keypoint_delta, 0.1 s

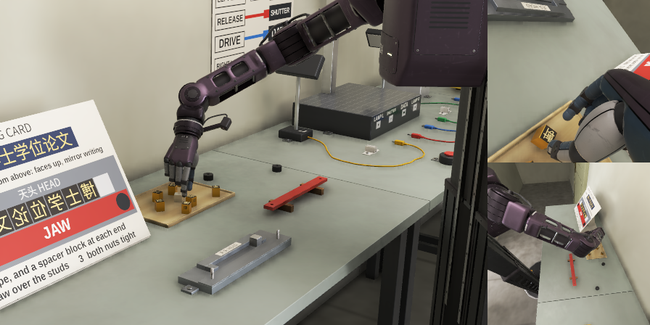R -108 588 1604, 0 100 0, -21 0 -98, 15, tips 13 20 104, 13 59 105, 6 37 62, -8 34 55, -18 32 50. Base. Camera 1448, 1 31 95, 100 -3 0

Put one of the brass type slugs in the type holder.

R500509500500499503499499494t500500500i500499500m500500500r500500500l500500500 B500500500
